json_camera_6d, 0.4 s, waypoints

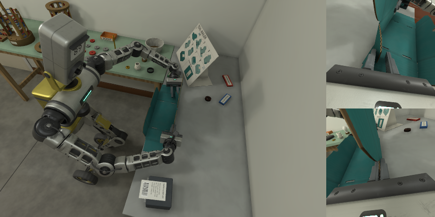R 61 106 1005, 19 -57 80, 98 19 -10, 2. L 81 -88 1195, 2 98 -22, -100 0 -9, 26. Base. Camera 907, 7 -61 -79
{"right": {"position": [0.061, 0.106, 1.005], "rotation": [0.090, -0.798, -0.595, 0.977, 0.186, -0.101], "gripper": 0.002}, "left": {"position": [0.081, -0.088, 1.195], "rotation": [0.084, -0.221, -0.972, -0.996, 0.004, -0.087], "gripper": 0.026}, "base": [0.000, 0.000, 0.000]}

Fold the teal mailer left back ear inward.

{"right": {"position": [0.061, 0.108, 1.007], "rotation": [0.093, -0.799, -0.594, 0.976, 0.191, -0.104], "gripper": 0.000}, "left": {"position": [0.054, -0.039, 1.154], "rotation": [-0.053, -0.223, -0.973, -0.998, -0.034, 0.062], "gripper": 0.026}, "base": [0.000, 0.000, 0.000]}
